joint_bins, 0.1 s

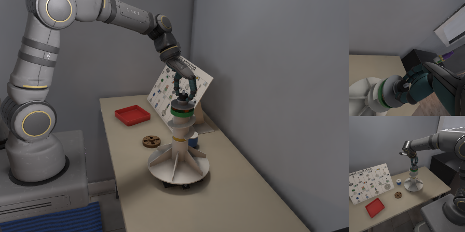R joints -25 13 -2 96 -38 70 96, 488 73 306, 0 1 -100, 50 -87 -1, 35, tips 13 15 104, 17 62 105, 3 63 106. Torso joints 499. Base. Camera 193 -678 657, 30 83 -47, 95 -31 5

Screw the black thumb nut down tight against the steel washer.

135 118 127 139 140 101 84 108 128 129 128 128 128 128 128 128 128 128 128 128 128
